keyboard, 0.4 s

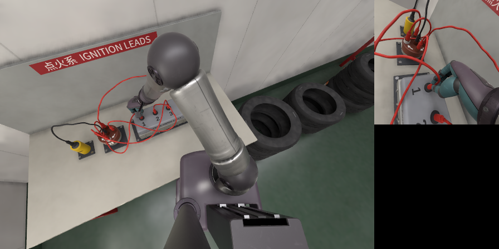R -267 686 391, -2 100 -3, -97 -1 26, 0, tips 14 37 124, 21 50 125, 4 51 124, -10 43 56, -22 42 51. Base. Camera 836, 0 90 43, 100 0 0

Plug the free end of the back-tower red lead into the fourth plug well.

> a1 r1 w1 thumb -1 -4 2 index 1 1 1 middle 0 2 1
